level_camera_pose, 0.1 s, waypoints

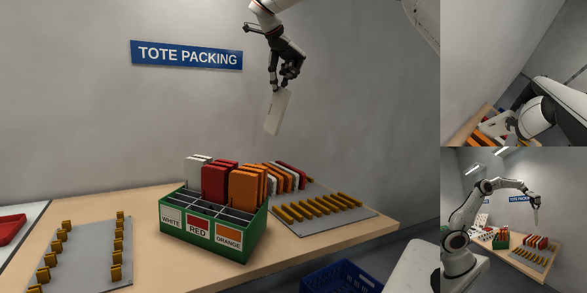R 236 -26 903, -2 99 16, 87 -6 50, 4, tips 21 48 176, 22 84 178, 10 64 89, -14 61 80, -31 59 73. Base. Camera 395, 0 24 97, 100 -2 0
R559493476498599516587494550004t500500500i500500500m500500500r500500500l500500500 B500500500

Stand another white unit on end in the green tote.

R549491468498599515586494550000t503525491i504475491r500500499l501500500
